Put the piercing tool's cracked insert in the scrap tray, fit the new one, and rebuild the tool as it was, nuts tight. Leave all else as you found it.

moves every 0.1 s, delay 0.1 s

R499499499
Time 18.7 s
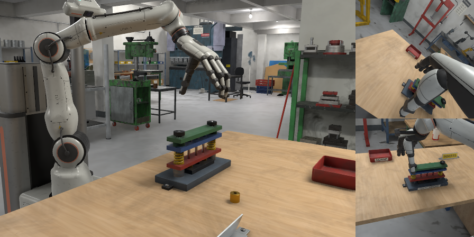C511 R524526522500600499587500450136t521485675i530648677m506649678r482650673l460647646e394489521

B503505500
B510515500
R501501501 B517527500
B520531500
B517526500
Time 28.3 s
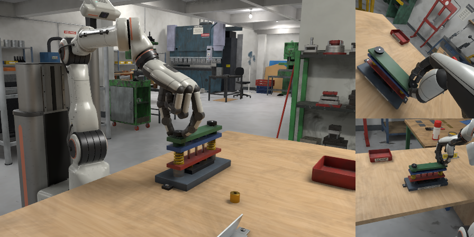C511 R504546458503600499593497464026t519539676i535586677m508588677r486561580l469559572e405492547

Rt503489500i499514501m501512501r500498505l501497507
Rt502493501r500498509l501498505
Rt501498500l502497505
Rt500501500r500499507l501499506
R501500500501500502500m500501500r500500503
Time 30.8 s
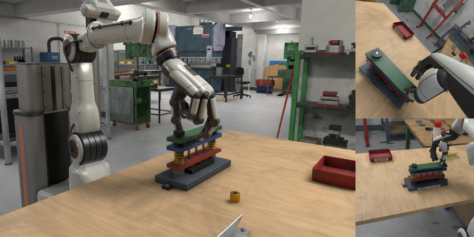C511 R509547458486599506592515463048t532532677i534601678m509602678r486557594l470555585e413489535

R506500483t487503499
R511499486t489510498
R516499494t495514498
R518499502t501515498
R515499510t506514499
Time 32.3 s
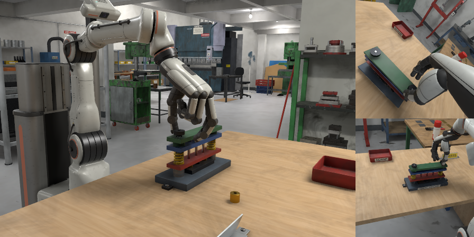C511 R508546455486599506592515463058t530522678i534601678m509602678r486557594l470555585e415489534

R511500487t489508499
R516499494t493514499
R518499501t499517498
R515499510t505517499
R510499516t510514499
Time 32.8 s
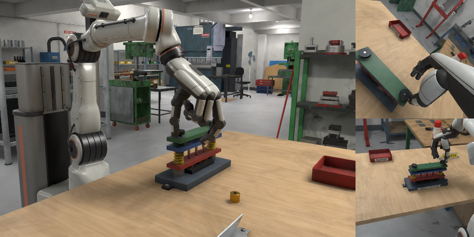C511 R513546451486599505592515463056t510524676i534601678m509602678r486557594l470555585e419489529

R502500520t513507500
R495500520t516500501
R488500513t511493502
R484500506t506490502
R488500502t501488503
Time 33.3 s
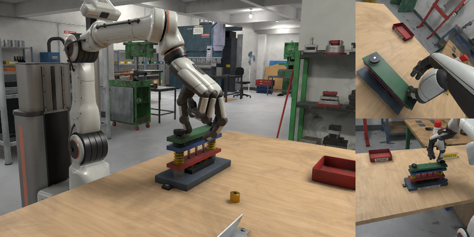C511 R513546459486599505592515463037t527543675i534601678m509602678r486557594l470555585e414489534

Rt497487502
Rt495489502
R499500499t494492501
R498500498t493495500
R494499494t493497500
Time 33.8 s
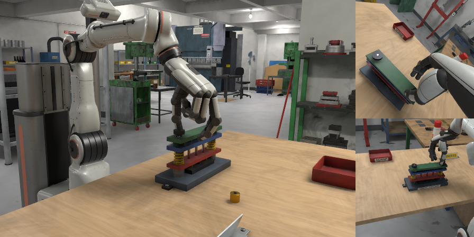C511 R511546459486599505592515463051t527529677i534601678m509602678r486557594l470555585e413489535

R490499490t492500500
R492499486t493503499
R498499483t493506499
R506499484t495508499
R512499488t497511499
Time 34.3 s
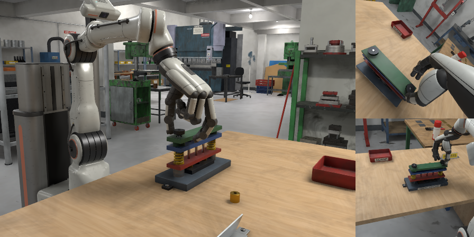C511 R508546454486599505592515463058t520522677i534601678m509602678r486557594l470555585e415489534

R516499496t501512499
R517499503t504512499
R514499511t508511499
R510500516t511507499
R502500519t514502500
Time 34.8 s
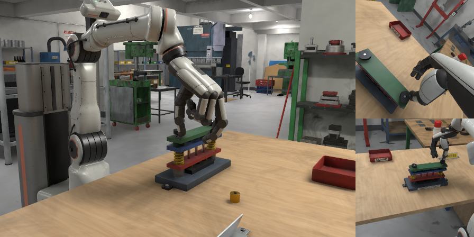C511 R515546452486599505592515464042t511538675i534601678m509602678r486557594l470555585e418489530

R494501519t514495502
R487500512t508491502
R483500505t504489503
R483499497t499488502
R485499492t495488502
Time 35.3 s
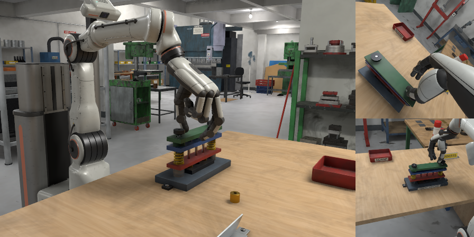C511 R512546459486599505592515463040t530540675i534601678m509602678r486557594l470555585e414489534

R486499494t492492501
R486498500500499499500t491498500
R487496504497500491500t493500500
R488496505493500484500t497503500
R492497503494500488500t499504500
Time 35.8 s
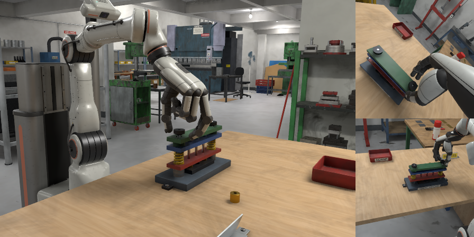C511 R505545458492600504592509463053t522527677i534601678m509602678r486557594l470555585e409490540

hold
hold
R500500500501500500500
hold
R500499500
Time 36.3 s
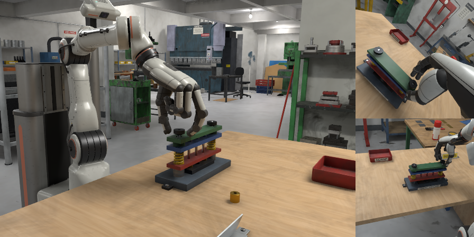C511 R503545458502600499593497463050t521531677i534601678m509602678r486557594l470555585e405492547

Rt500504500i500496500m500497500
Rt500510500i500490500m500491500
Rt500513500i500486500m500487500
Rt500513500i500486500m500487500
Rt500507500i500493500m500493500
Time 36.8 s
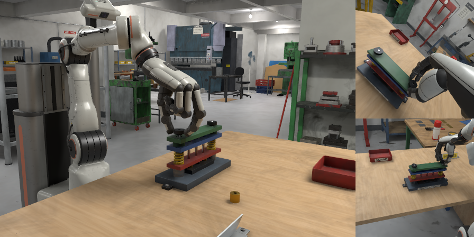C511 R503544458502600499593497463026t521541677i534588679m509589678r486557594l470555585e405492547

Rt500499499i499496499m500494499
Rt501508497i499496498m500497498r500500499
Rt502518495i498492498m500493497r500500496l501501497
Rt503528492i498489497m500490496l501501496
Rt502528491i498488496m499489495r500500496
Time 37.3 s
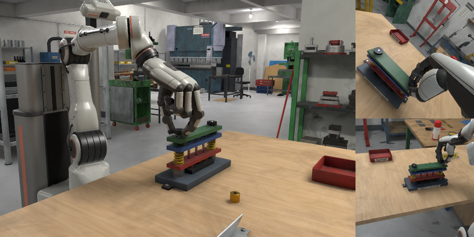C511 R503545458502600499593497463022t521543677i534585678m509587678r486557592l470556583e405492547

R500500500500499500500i498487496m499488495r500500496l501501496
R500499500500493500500r500500496
R500497499500487499500t502526492r500500496l501501497
R500497499500486499500r499501496l500501497
R501496499499487500500
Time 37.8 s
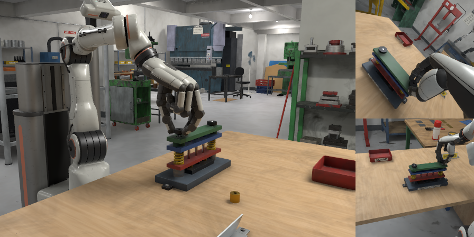C511 R503544458503600500597497475020t521544677i534584678m508587678r486557586l470557578e407491546

R501496499500488500500r500501496l500501497
R501493499500491500500
R501487500r500501497l500501497
R503482500
R516486501500504500500r499502498
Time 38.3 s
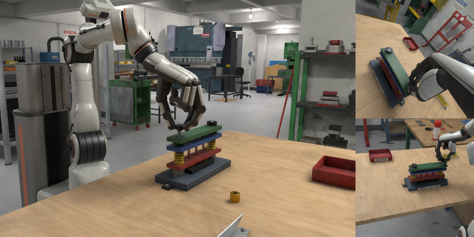C511 R504539458503600499599497490020t521544677i534584678m508587678r486559581l469559573e410490542

R529495502501509500500
R539504504501512500500
R541510504500514499500
R542514504499514499500
R542517504499513499500
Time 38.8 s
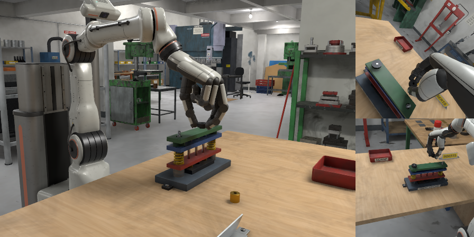C511 R524542460502600500595498468020t521544677i534584678m508587678r486560580l469559572e413489535

R540523504499512499500
R535529503499511498500
R528536502499509498500
R521542502500507499500
R513547502500505499500
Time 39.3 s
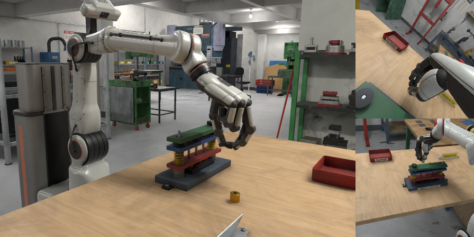C511 R541559462501600499587499452020t521544677i534584679m508587678r486560580l469559572e421489528

R506547500
R502539500
R500529500
R499520500
R498513500
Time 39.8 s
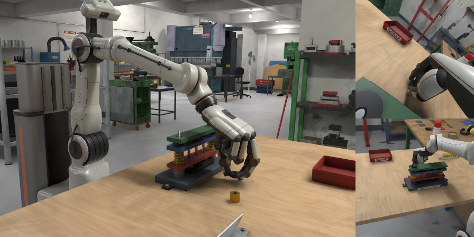C511 R543578462502600499587498450020t521544677i534584679m508587678r486560580l469559572e424489526

hold
R499503500
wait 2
Rt501513497i499494498m500494498
Rt500499500i500499500m500499500
Ri500501500m500501500
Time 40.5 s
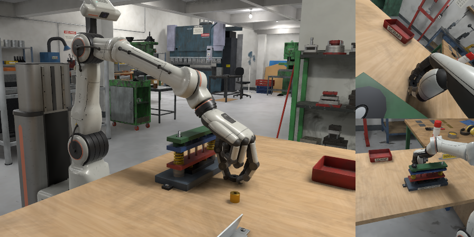C511 R543579462502600499587498450020t521544677i534584679m508587678r486560580l469559572e424489526

Rt500498500i500501500m500501500
Rt500498500i499502499m500502499
Rt500496500i499502499m500502499
Rt500490500i500512499m500508499r500500504l501498504
Rt500487500i499515499m500511499r500498505l500498504
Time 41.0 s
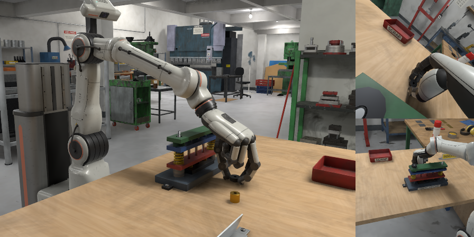C511 R543579462502600499587497450025t521543676i534587678m508591678r486560580l469559572e424489526

Rt500486501i499511500m501508500r500496506l501498508
Rt500488501i499502500m501502500r500498507l501498506
R498496500t500491501r500499506l500500505
R498486501m500498500r500501505l500500502
R498471501t500500501r500500503l501500503
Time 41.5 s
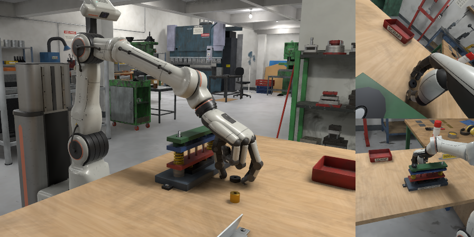C511 R543578462502600499587498450050t521528677i533599678m509599678r486557590l469556582e424489526

R499458501t500507500r500500503l501500502
R498452502500502500500l501500502
R496451506500505500500l500500501
R494455512500508500500t500503500
R493460517500512500500
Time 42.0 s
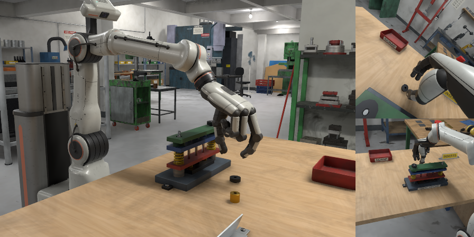C511 R542558463503600499584497447044t521533677i533598678m509598678r486557593l470556584e420489529

R491468522500516501500t500501500
R489476526500519501500
R488483529501521501500
R487487530501522501500
R487490531501523502500
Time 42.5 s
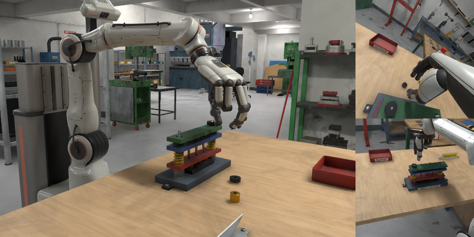C511 R538541475503600498564496423042t521535677i533598678m509598678r486557594l469556585e412489531

R488491531500523502500
R489494530500522502500
R489498529501521501500
R491507523502517501500
R495518512501509502500
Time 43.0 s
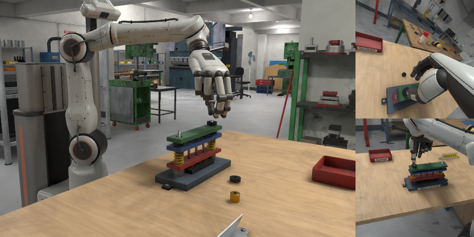C511 R531537491503600496527495404042t521535677i533598678m509598678r486557594l469556585e413489530

R498522503
R499517500
R499509500
hold
hold
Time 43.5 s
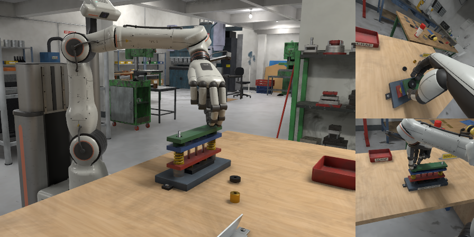C511 R530545495501600497519497402042t521535677i533598678m509598678r486557594l469556585e414489529

hold
Rt500505500i500495500m500495500
Rt500511500i500490500m500489500
Rt500512500i500489500m500488500
Rt500508500m500494500
Rt501510497i500498499m500498498r500500499l501500499
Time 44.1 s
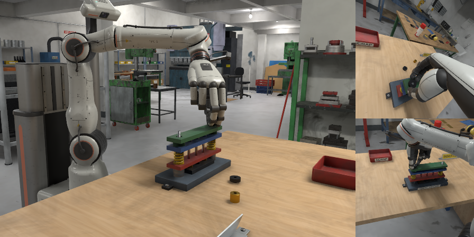C511 R530545495501600497519497402025t521542677i533589678m509588678r486557594l469556585e414489529

Rt503528489i498491496m499490494r500500496l501500496
Rt505545479i497482492m499482490
Rt506546479i497480492m499481490r500500496l501501496
R500500497500496500500t506547479i497478492m499479490r500500496l501501496
R501500497500488500500r500500496
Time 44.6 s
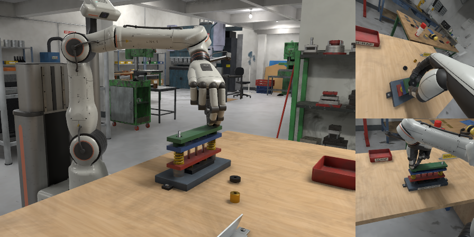C511 R530545495500600497520497402021t521546676i533588677m509587676r486557589l470557580e414489529

R501500498499482500500m499479491r500501496l500501497
R501501498499481499500m499481491r500501496l500501497
R502501498499481499500
R502501499499480499500t502547478m499483492r500501496l500501497
R502500499499480499500
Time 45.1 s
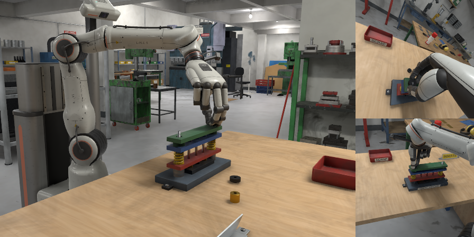C511 R529545495501600498546498411020t525545676i533588677m508584675r486557583l470558575e406490530

R502500499499480499500t499546479i497477491r499501498l500501498
R503500499499480499500t497545480r499502498l500501498
R503500499500480498500
R503499499500480498500t493544480m501486493r500502499
R504499500499479499500
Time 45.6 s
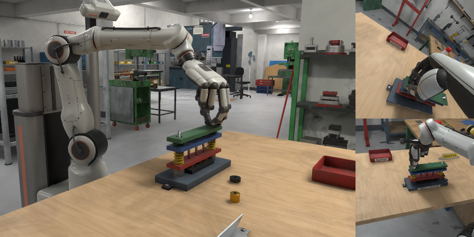C511 R529546495502600499577498436016t530547675i535587677m507582675r486560580l469560572e398491534

R504499500499480499500
R504499500500480499500t492545479i495479492r499501499
R504499500500484498500
R504499499500492498500
hold
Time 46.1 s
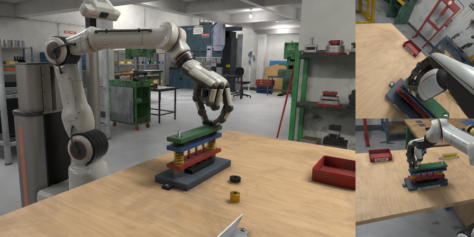C511 R529546495502600499593498462018t522546676i534585677m507585676r485561579l469560572e398491536

R503499498i496481493m501481492
hold
Rt501524492i498491497m500490496
Rt501500500i500500499m499499500
Rt501499500i500501500m499500500
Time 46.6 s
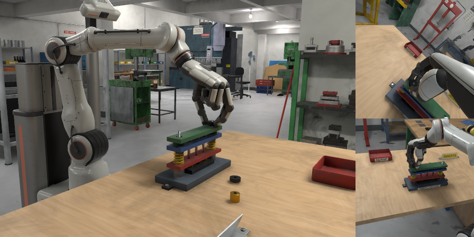C511 R529546495503600499593497464019t518546675i534585677m508587677r485561579l469560572e398492537

Rt501499500i500502500m500502500
Rt500501499i500503500m500503499
Rt500501499i500503500m500503499
Rt501493500i500510501m500509501r500498505l501498505
Rt502489500i500513501m501513501l500498504
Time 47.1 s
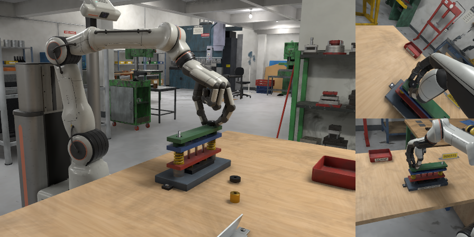C511 R530545495503600499593497464027t519540676i534588676m507589676r485561579l469560572e398491537

Rt503488500m501510501r500498510l501497508
Rt502495501m501505501r500499507l500499505
Rt501500501i499502501r500500505l500500505
Rm501501501r500500503l501500502
R502501499502500505500t500502500r500500503l501500502
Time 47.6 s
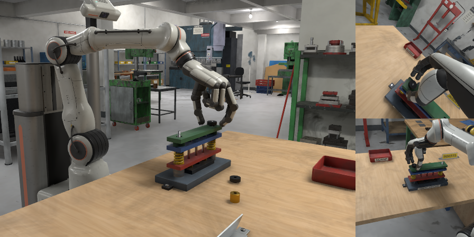C511 R530545495503600499593497464051t521529677i534601678m508601678r486558590l469557580e398491537

R507504497505500514500l501500502
R510505496506501516500r500499502l500500502
R509503496r500499502
R507500493501500502500l501499501
R506499487l501499501
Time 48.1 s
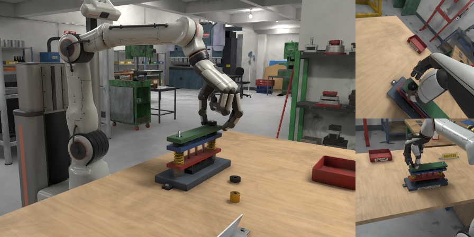C511 R533547494486599505592515463052t521529677i533601678m509602678r486557594l469557584e413489532

R508500484t500505499
R511500485t499509499
R515499491t500514499
R518499499t503517499
R516499507t508517499
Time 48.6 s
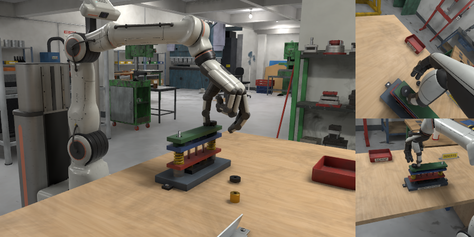C511 R537547487486599505592515464058t515522677i533601678m509602678r486557594l470556584e418489530

R511500514t511512499
R504500518t512505499
R496500518t511498500
R489500514t506495501
R485499508t502493501
